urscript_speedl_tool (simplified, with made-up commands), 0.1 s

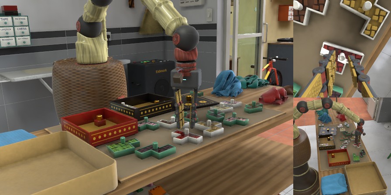R 120 324 951, 0 100 1, 92 1 -39, 27. Base. Camera 398, -1 24 97, 100 4 0

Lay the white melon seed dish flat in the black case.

speedl(in_tool([0.001, -0.001, 0.053, 0.00, 0.00, 0.00]), a=5)
rq_move(203)
set_base([0.000, 0.000, 0.00])
